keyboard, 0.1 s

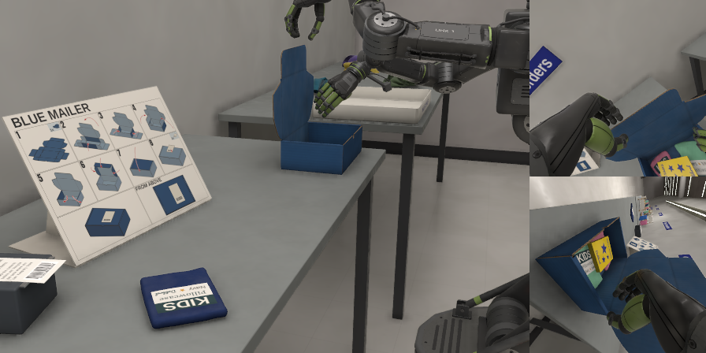R 187 346 1792, -62 76 18, -33 -4 -94, 29, tips 15 24 124, 21 68 125, 4 70 125, -12 70 121, -28 73 109. L 108 101 1653, -16 99 5, 92 17 -36, 26, tips 15 -26 123, 21 -67 125, 4 -69 125, -12 -71 121, -28 -73 110. Base. Camera 466, 0 30 95, 100 1 0

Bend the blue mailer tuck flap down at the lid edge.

R> a1 f2 x1 thumb 0 -5 1 index 0 3 1 middle 0 2 1 L> a4 w3 z5
